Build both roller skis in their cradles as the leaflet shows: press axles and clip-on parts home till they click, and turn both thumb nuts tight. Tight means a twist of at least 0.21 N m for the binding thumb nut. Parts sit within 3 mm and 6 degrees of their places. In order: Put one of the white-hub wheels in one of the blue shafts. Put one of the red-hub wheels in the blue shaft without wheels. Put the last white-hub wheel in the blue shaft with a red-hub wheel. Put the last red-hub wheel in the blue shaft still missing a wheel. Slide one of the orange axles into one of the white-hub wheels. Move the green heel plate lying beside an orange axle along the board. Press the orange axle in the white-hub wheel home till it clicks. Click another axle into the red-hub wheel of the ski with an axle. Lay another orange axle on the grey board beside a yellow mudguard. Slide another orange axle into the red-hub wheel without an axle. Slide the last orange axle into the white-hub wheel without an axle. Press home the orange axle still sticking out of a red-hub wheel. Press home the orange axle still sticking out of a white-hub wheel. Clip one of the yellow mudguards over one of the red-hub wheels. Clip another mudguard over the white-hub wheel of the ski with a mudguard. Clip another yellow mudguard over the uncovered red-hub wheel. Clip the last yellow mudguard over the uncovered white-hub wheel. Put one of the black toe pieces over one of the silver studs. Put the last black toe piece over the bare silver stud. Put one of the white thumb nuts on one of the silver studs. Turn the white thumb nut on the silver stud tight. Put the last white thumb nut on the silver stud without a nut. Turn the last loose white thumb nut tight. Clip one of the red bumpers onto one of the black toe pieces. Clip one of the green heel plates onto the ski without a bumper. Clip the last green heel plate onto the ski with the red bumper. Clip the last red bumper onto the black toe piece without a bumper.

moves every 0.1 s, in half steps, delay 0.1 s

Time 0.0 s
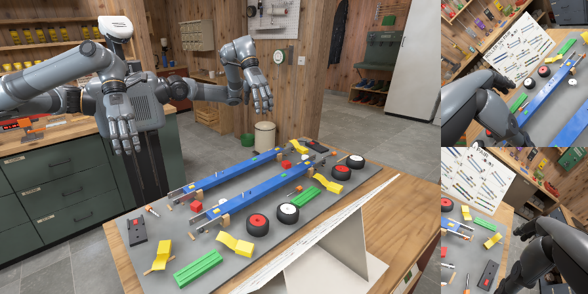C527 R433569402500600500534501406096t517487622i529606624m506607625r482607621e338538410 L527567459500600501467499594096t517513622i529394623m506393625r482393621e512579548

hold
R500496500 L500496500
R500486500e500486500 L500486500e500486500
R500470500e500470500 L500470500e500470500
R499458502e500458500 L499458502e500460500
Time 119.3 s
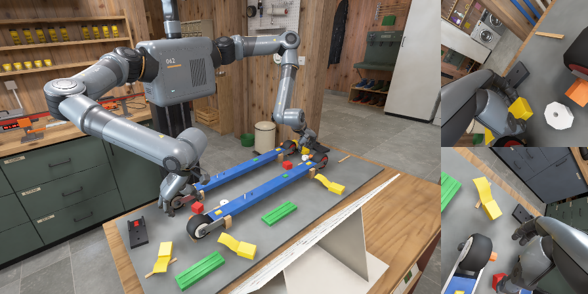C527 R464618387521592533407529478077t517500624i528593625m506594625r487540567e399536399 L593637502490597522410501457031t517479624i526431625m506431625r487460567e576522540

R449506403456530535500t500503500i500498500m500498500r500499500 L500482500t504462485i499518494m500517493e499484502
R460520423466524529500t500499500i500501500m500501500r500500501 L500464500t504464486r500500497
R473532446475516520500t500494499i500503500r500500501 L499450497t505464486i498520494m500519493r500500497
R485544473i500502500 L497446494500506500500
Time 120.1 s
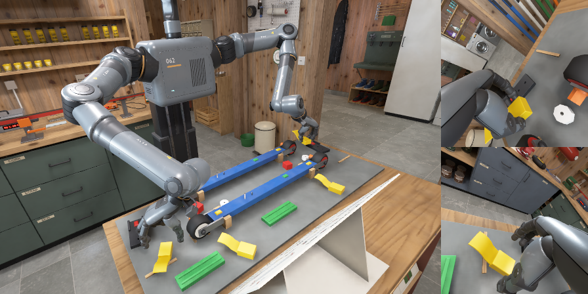C527 R453629365500600501400500494075t517501624i528593625m506593625r487540567e409539398 L592622496494597523404501473027t516475623i525431625m506431624r487460560e575514546

R500504500 L478480417500572500500e502494485
L477484414500576500500e502498485
L478490417500576500500e502496485
L479494418500576500500r500499499e502506492
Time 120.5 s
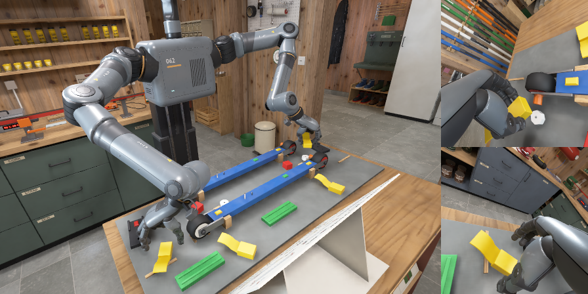C527 R453631365500600501400500494075t517501624i528593625m506593625r487540567e409540398 L588618479507597524403501525027t516475623i525431625m506431624r487459557e575513543

L479498418500574500500e503514495
L482502421497570501500e502510492
L483506431497562501500
L486510451499546502500
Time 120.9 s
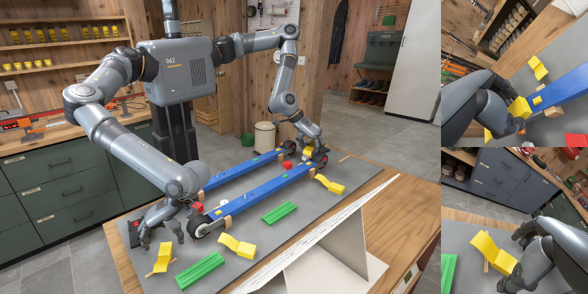C527 R453631365500600501400500494075t517501624i528593625m506593625r487540567e409540398 L584618461518597518429500571027t516475623i525431625m506431624r487458557e575514540

L493512471500528500500
L498514487498512499500
L499514497
L500510500
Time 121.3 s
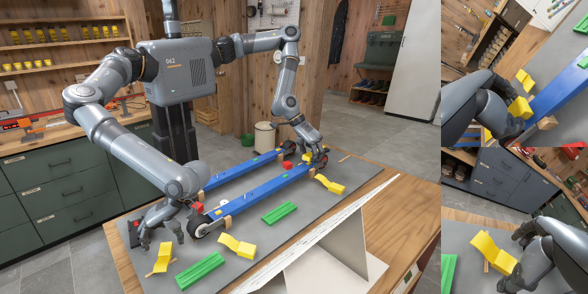C527 R453631365500600501400500494075t517501624i528593625m506593625r487540567e409540398 L582620456521597514443500582027t516475623i525431625m506431624r487458556e576516538

L500504500499500502500
hold
hold
R499512502t500503500i500498500m500497500 L499506502
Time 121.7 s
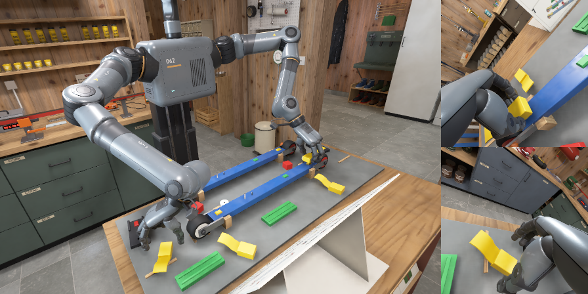C527 R453631365500600501400500494075t517501624i528593625m506593625r487540567e409540398 L582621456521597514443500582027t516475623i525431625m506431624r487458556e576517538

R498526503498500499500t500508500i499493500m500492500 L501514503
R498532503t500512500i499489500m500488500 L502516501500502500500
R500530500t500512500i499489500m500488500 L500512500
R500522500t500511500i499489500m500488500 L498510499t506463485r500499500
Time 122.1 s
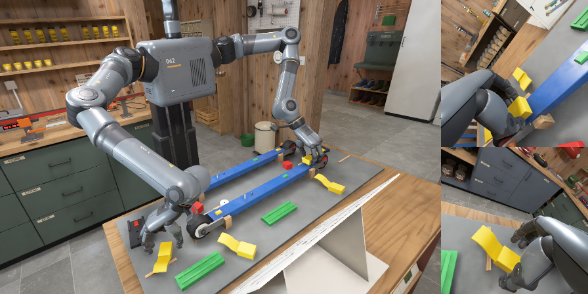C527 R453636366500600500400500494058t517509624i527584625m506584625r487540567e410542399 L583624456521597514444500583027t516475623i525431625m506431624r487458556e576518537

R499512502t500510500i499489500m500488500 L500512500
Rt500509500i499488500m500488500 L500514500
R500500500t500509500i499487500m500488500 L500518500
Rt500510500i499494500m500494500 L499524502
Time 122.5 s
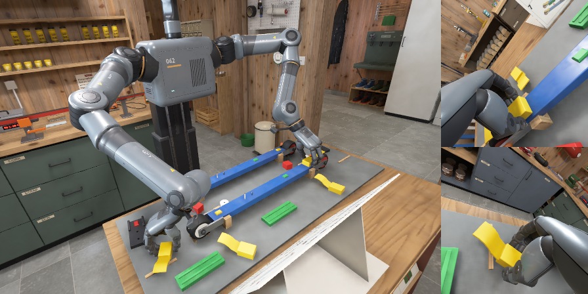C527 R452638366500600500400500494033t517521624i526571625m506570625r487540567e411544399 L583626456521597513444501583027t517475623i525431625m506432624r486457556e576520536

Rt500500499i500498499m500499499 L501532503
R504494497t502514497i500493498m500494497r500500499 L501532503t505463485
R504484497t503528491i499485495m500486494r500500497 L500528504
R506466497t504538486i498481494m500482492 L502514505e499500497
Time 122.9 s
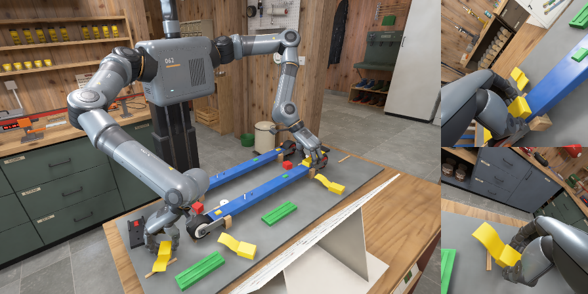C527 R452637366501600500400501494030t517522624i525568625m506568625r487540566e411544399 L582627455522597513444502583027t516476623i525432624m506432624r486457556e576521535

R506452497r500500497 L502502505e499492502
R505440498t505538485i498479493m500481492r500500497 L502502505e500494504
R508438507502506501500r500500497 L500502504e500496500
R525442521500520500500m500480492r500500497 L500502504500500500500e500500500
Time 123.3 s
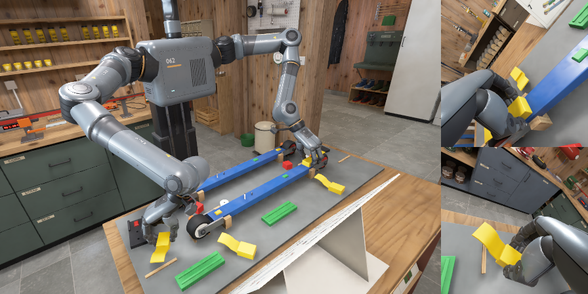C527 R453626366500600500400500494027t516523623i525567625m506567624r487540562e407539398 L582626455521597513444500583027t516475623i525431625m506432624r486457556e576520536

R545454534500536500500
R571468549500554500500r500500497e556506499
R588482560503566499500e575504500
R596490567503572499500e579512505
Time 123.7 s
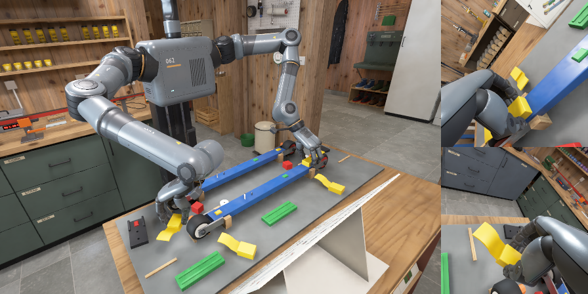C527 R464617374501600500403501525027t516523623i525567625m506567625r487540559e413537397 L582626456521597513444501583027t516475623i525431625m506432624r486457556e576520536

R595498568500574500500r500501499e567524512
R588506565500570500500
R577512554501562498500
R556516540501544498500r500501499
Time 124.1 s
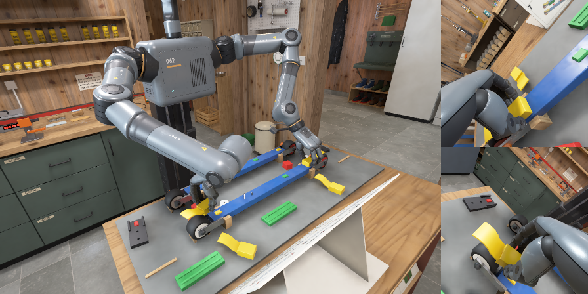C527 R484617388500600500429500570027t516523623i525567625m506567625r487541558e428541399 L582626456521597513444501583027t516475623i525431625m506431624r486457556e576520536

R532518525501526498500
R513518509501512498500 Lt504464485
R503516502
R500510500498500499500
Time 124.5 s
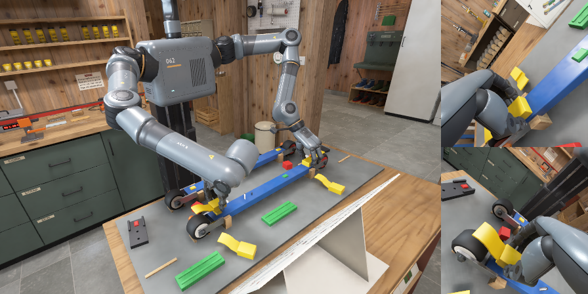C527 R490621392500600501442500582027t516523623i525567625m506567625r487542557e432546402 L582626456521597513444501583027t516475623i525431625m506431624r486457556e576520536

hold
hold
hold
R502508501498498503500 L502500501t501481495i499510498m500510497
R503514502499496506500 L502496501t501500500i500501500m500501500
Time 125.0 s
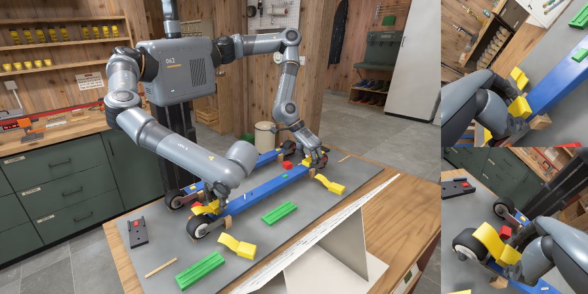C527 R490621392501600500442500582027t516523623i525567625m506567625r487542557e432546402 L582626456521597513444501583027t516475623i526431625m506431624r486457556e576520536

R503514502 L502490501t500501500i500499500m500499500
R502512501499498502500 L502482501t500501500i500499500m500499500
R497512501 L500468500500498500500t499501500i500498500m500498500
R496512503 L500464496499492502500t500501500i500497500m500497500
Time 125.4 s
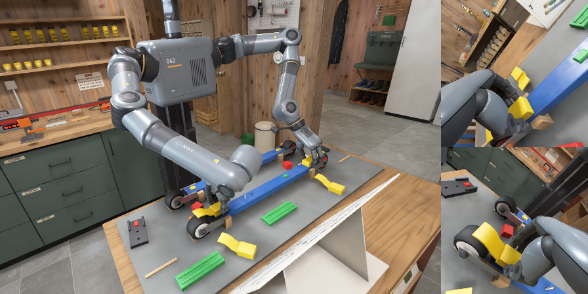C527 R491624392497600499440499580027t516523623i525567625m506567625r487542557e435547403 L583625456521597514444500583032t517478624i526430625m506430625r486457556e576519537

R497516501 L508474486495476504500t500508500i501492500m500492500r500501504
R501520498 L515488476492460510500t500512500i501488500m500487500r500501505e501500473
R501526498 L524496465489444512500t500516500i502484500m500484500r500501505e502506455
R501532498 L529498456485432510500t500516500i501485500m500484500r500501505e500514445
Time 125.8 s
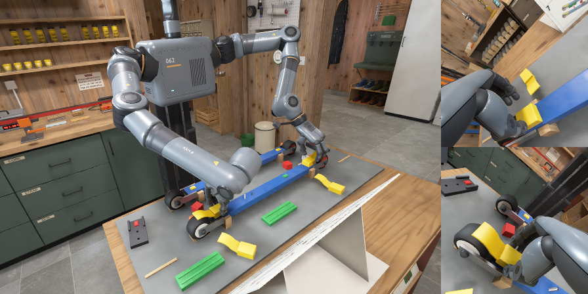C527 R490626392498600499440499580027t516523623i525567625m506567625r487542557e436548404 L584619453515598513431501572045t517484624i526422625m506422625r487458559e576517535

R501534498 L529502452484426509500r500501505e500518445
R499528497 L529502452482426508500r500501504e496526445
R499516497 L529504452481426505500e494528444
R499504497 L528508454480426503500e492530441
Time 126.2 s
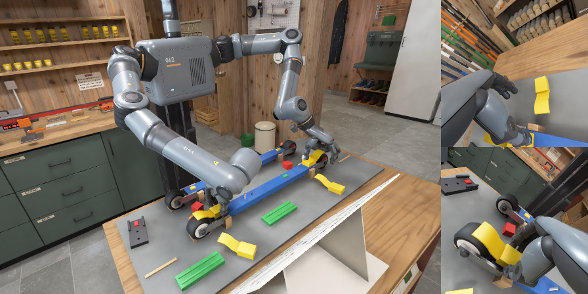C527 R490627392498600499440500580027t516523623i525567624m506566624r487542557e437549404 L589618444502600504404501527075t516499624i528408625m506407625r487459565e576520524

R501502498 L528508454480426498500r500500501
L524512456480426496500
L521512457480426491500
L521514459483430490500
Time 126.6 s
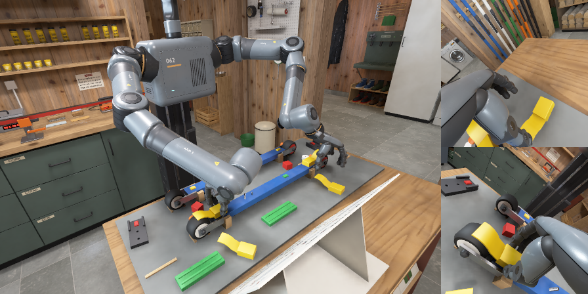C527 R490626392497600499440499580027t516523623i525567625m506567624r487542557e436548404 L595620434503599490404500472076t516500624i528407625m506407625r487459567e573528511

L517516466487442491500e467534436
L515518474490456492500
L509524484494476494500
L503534495497490496500
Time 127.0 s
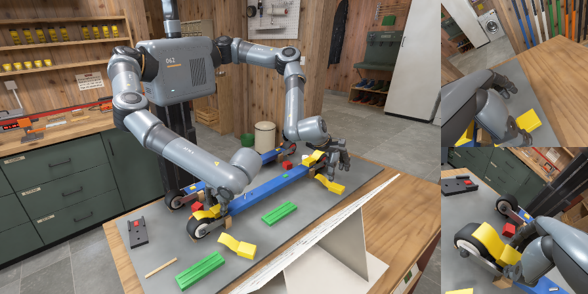C527 R490626392497600499440499580027t516523623i525567625m506567624r487542557e436548404 L599623426516597483425501434076t516500624i528407625m506407625r487459567e566536498

L501530498
L501520498
L501510498
hold
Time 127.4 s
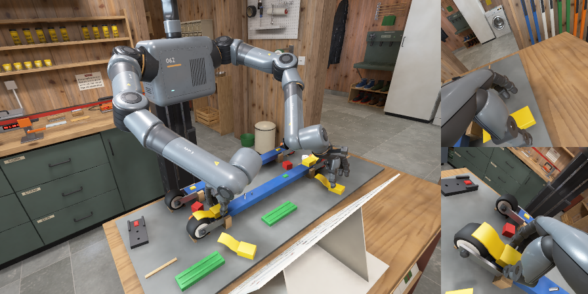C527 R490626392497600499440499580027t516523623i525567625m506567624r487542557e436548404 L599629426518597483428501430076t516500624i528407625m506407625r487459567e563541495

hold
hold
R500500500t502520495i499489497m500490496 L500514500t500494500i500503499m500505499
R500498500t499500500i500499500m500499500 L500528500502500501500t500489500i499509499m500511499
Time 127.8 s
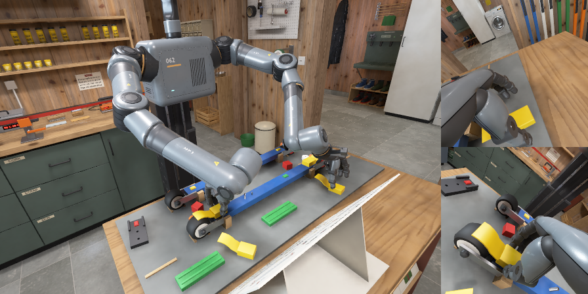C527 R490626392497600499440499580027t516523623i525567625m506567624r487542557e436548404 L599629426518597483428501431076t516500624i528407625m506407625r487459567e563541495

R501490498t500499500i500501500m500501500 L500534500t500488500i499510500m500512500
R501480498t500499500i500502500m500502500 L500530500t500489500i499513500m500512500
R500464500t500499500i500502500m500502500 L497522501t500489500i499512500m500512500
R500454500500498500500t500498500i500502500m500502500 L499512502t500490500i499512500m500512500
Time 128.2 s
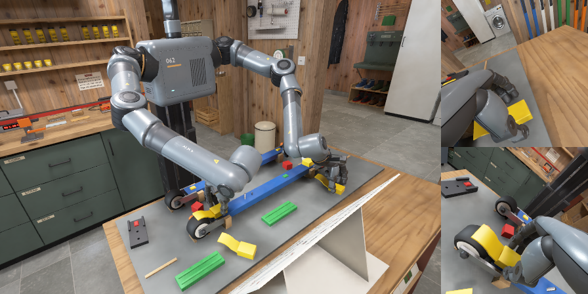C527 R490624392498600499440499580032t516521623i526570625m506569625r487542557e435547403 L599636425517597484428501431050t516487624i527420625m506420625r487459567e561545494

R504460493500486500500t501494500i501508500m500508500r500499504 L500504500t500491500i499512500m500512500
R509470487500472500500t501490500i501512500m500513500r500498506 Lt500491500i499511500m500511500
R517482477500452500500t501486500i502516500m500517500r500498508 Lt500490500i499505500m500505500
R524490470502434501500t500484500i502517500m500517500 Lt501494499i500503499m500502499
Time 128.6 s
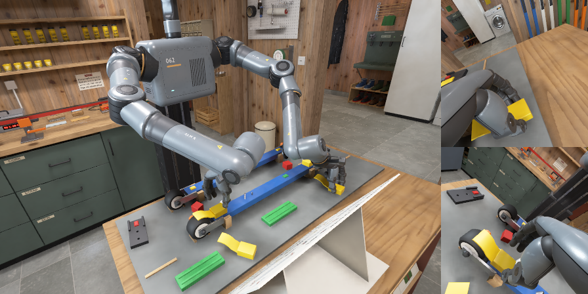C527 R492616390498600499429500570048t517514623i526579625m506579625r487541561e436543402 L599637425518597484428501431030t516479624i525432625m506432625r487459567e560546493

R527494464502426501500r500500504 L500494500t502479494i499509497m500508496r500500497
R527494464500422500500t500494500 L502482501t504466487i499517494m500516492
R525494463501422498500 L502462501t504463486i499519494m500518492e516470509
R525496463501422498500r500500501 L499444502t505462485i498521493m500520492r500500497e521458512
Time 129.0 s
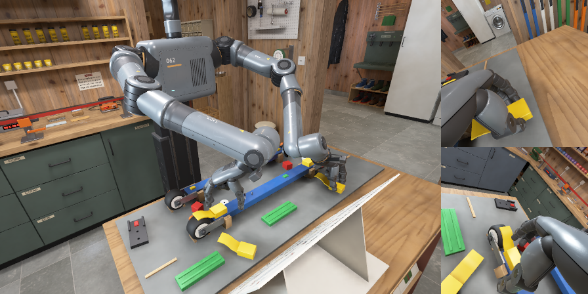C527 R497615382499600499403500523076t516501623i528593625m506593625r487540566e446538404 L599635426517597484428501431028t516477623i525432625m506432624r487459564e561545494

R525498463500420500500 L495434504500504500500r500500497
R525500463500420500500 L491434511500510500500
R528502463500422500500 L482446533500526500500r500500497
R527504464500422500500 L467460559502544501500
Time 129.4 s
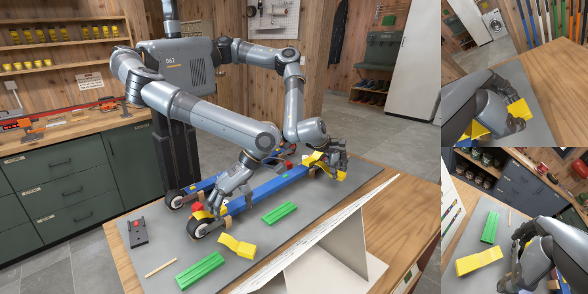C527 R502614374500600501406500466076t517501624i528593625m506593625r487540567e449533405 L598621427517597482424501435027t516476623i525432625m506432625r487459561e566536499

R527504464498420499500 L454472584500562500500e544438618
R524506465499422497500 L443480599499574502500m500520491r500499497
R523512471501432498500 L436488604501578503500
R519520474500442500500 L437492602501578503500
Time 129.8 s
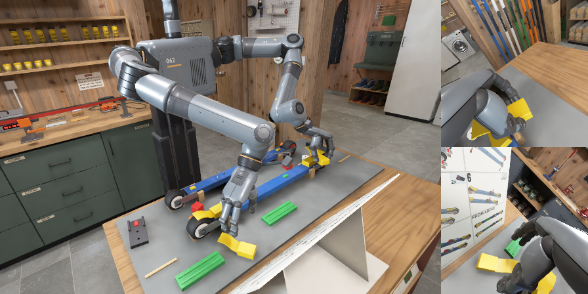C527 R508616366500600501440501420076t517501624i528593625m506593625r487540567e446528403 L588616445507597477403501476027t516476623i525432625m506433625r487459558e576524522

R512534482500462500500 L438498600501580503500
R506546490501480498500 L438502600499580502500r500499499
R502554497499492497500 L438506600499580502500
R500550500 L438510600500580500500
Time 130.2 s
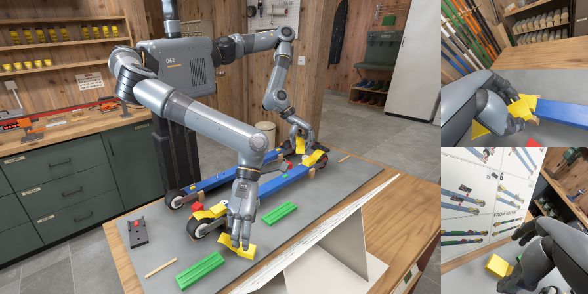C527 R510623363499600502461501408076t517501624i528593625m506593625r487540567e444530402 L574615467492597477406500533027t516476623i525433625m506433625r487458557e573516553

R499538502 L441512595500576500500
R498524499 L446514589501570503500
R500512500 L460518567501552503500
L476522544503532504500
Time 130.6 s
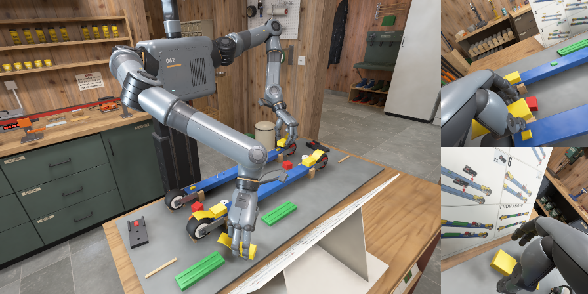C527 R510631363500600501461501408076t517501624i528593625m506593625r487540567e446535404 L562617486483597484435501576027t516476623i525433625m506433625r486457556e563508573

L490522522503516502500
L500520509
L501512503
hold
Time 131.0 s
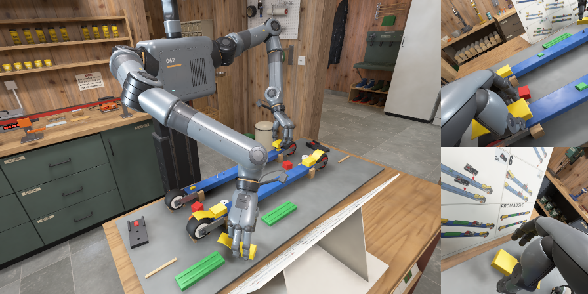C527 R510631363500600501461501408076t517501624i528593625m506593625r487540567e446535404 L560621490480597486443500582027t516476623i525433625m506433625r486457556e562508575

hold
hold
hold
R498512499t500506500i500496500m500495500 L501506498501498498500
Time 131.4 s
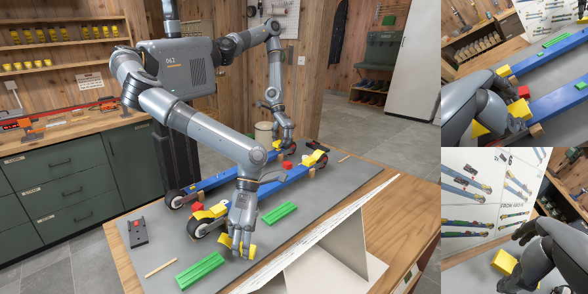C527 R510631363500600501461501408076t517501624i528593625m506593625r487540567e446535404 L560621490480597487443500582027t516476623i525433625m506433625r486457556e562508574

R497526498t500511500i499490500m500489500 L499510497502498497500
R497532498t500512500i499489500m500488500 L497512496503498495500
R498528499t500511500i499489500m500488500 L497510496504498493500
R500520500t500511500i499489500m500488500 L497510498
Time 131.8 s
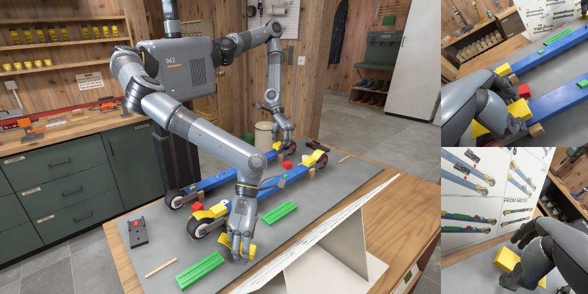C527 R510636363500600501461501408055t517511624i527583625m506582625r487540567e447538405 L560623489483598488442500582027t516476623i525433625m506433625r486457556e563509573

R499512502t500510500i499488500m500487500 L498512499
Rt500509500i499487500m500487500 L500512500
R500502500t500509500i499488500m500494500 L500512500
Rt500503500i499493499m500499499 L499514502
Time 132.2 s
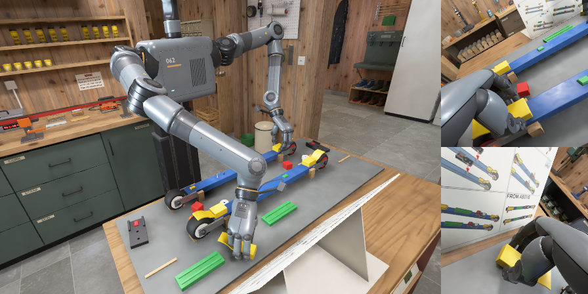C527 R510638363500600501461501408031t517521624i526569625m506569626r487540567e448540406 L560625489485598489442500581027t516476623i525433625m506433625r486457556e565511572

R500500500t501506499m500495498 L499520502
R500492500t502521494i499490496m500488495r500500498 L499528502
R503480499t504535488i499484495m500482493r500500497 L499534502
R504458497t504538485i499481494m500481492 L499534502502500501500
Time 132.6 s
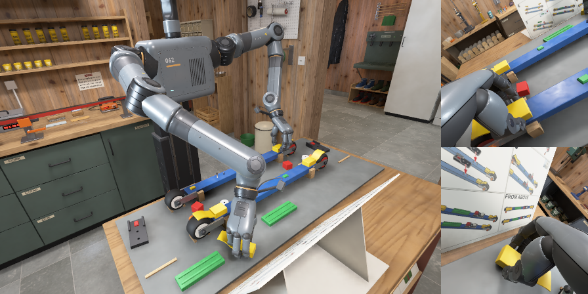C527 R509637364500600501461501408029t517522624i525567625m506567625r487540566e448540406 L559627489485598488442502581027t516477623i525433624m506433624r486457556e565513571

R503442499t504538485i498480493m500480491r500500497 L501528503
R500434504499496502500i498479493r500500497 L500516504
R492438518501490503500 L500502504
R470448545502478501500r500500497 L499502502
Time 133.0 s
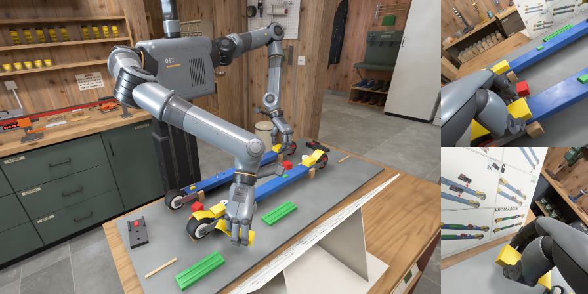C527 R509625364500600500463500407027t516523623i525567625m506567625r487540562e444532402 L560627489485598488442501582027t516478623i525434624m506434623r486457556e565513571

R448460574502466501500 L499502502
R430472598502456501500
R422482608502450501500t505537485r500501497
R422490612502448501500
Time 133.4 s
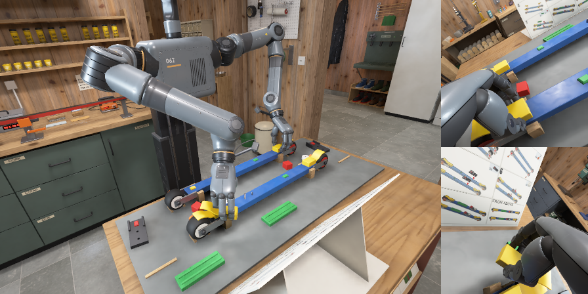C527 R497616381500600501490501401027t516523623i525567625m506567625r487540560e429519397 L560627489485598488442501581027t516478623i525434624m506434624r486457556e565512571

R421496614502448501500
R421502614502448501500
R422508612502448501500r500501499
R424512609502450501500
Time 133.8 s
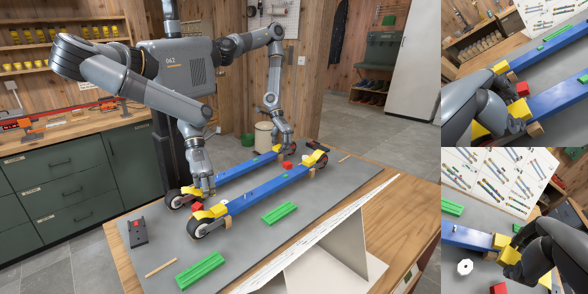C527 R480616405500600501528501404027t516523623i525567625m506567625r487541557e413511397 L560627489485598488442501581027t516478623i525434624m506434624r486457556e565512571

R429514600502454501500
R447516576502466501500
R466516550500478500500
R484518525
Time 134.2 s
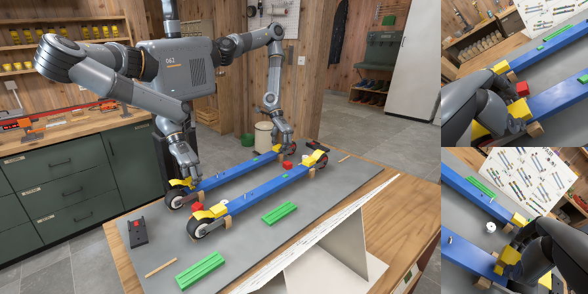C527 R467618424500600501555501417027t516523623i525567625m506567625r487542556e404511398 L559627489485598488442501581027t516478623i525434624m506434624r486457556e565512571

R496518507502496501500
R500512500
hold
R500500500
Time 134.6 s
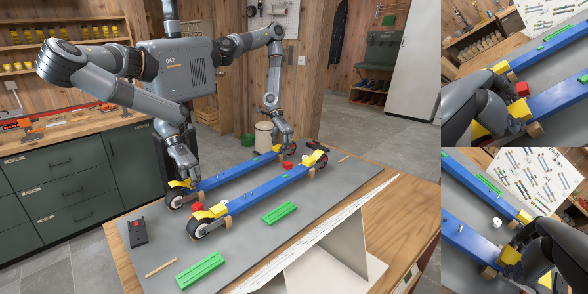C527 R466621426499600502558502419027t516523623i525567625m506567625r487542556e404514397 L560627489485598488442501581027t516478623i525434624m506434624r486457556e565512571

Rt506537485m500480492r500501500
Lt503470491i499515496m500514495
R503504499497500501500 L499500502t501489498i500505499m500505499
R504508497496500500500 L499496502t500501500i500499500m500499500
R504510497494500499500 L499490502t500501500i500499500
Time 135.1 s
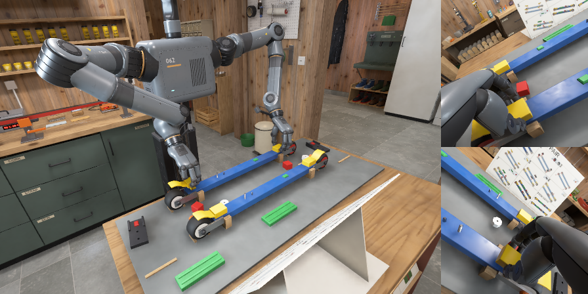C527 R466622426499600501558501418027t517523623i525567625m506567625r486543556e405514397 L559626489485598488442501581028t516478624i525433625m506434624r486457556e565512571

R504510497494500499500 L499480502t500502500i500498500m500499500
R500510500 L500464500t500502500i500498500m500499500
R498510499 L502454501500498500500t500504500i501495500m500495500r500501502
R498512499 L514456508503488495500t501508500i501490500m500488500r500501505
